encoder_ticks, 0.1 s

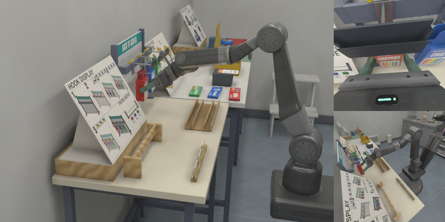R joints 9 29 72 22 24 154, 738 -134 964, 84 2 -55, 2 -100 0, 80. Torso joints 251. Base. Camera 243 1537 1508, 22 -91 -35, -97 -24 1
2150,2382,2867,2298,2317,3804,80,251,0,0,2048

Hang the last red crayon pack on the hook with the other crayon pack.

2150,2380,2869,2298,2317,3803,80,251,0,0,2048
